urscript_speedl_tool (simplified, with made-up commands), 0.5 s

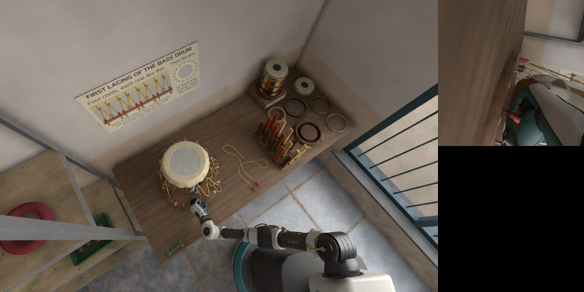R -67 1368 226, 21 47 86, -96 -7 27, 3, tips 17 33 107, 18 58 107, 6 45 63, -10 43 57, -22 41 51. Base. Camera 1405, 3 92 38, 100 -3 0

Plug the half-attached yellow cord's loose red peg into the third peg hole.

speedl(in_tool([0.006, 0.000, -0.013, -0.01, 0.00, 0.01]), a=5)
rq_move(255)
set_thumb([0.000, 0.000, 0.000])
set_index([0.000, 0.000, 0.000])
set_middle([0.000, 0.000, 0.000])
set_ring([0.000, 0.000, 0.000])
set_little([0.000, 0.000, 0.000])
set_base([0.000, 0.000, 0.000])
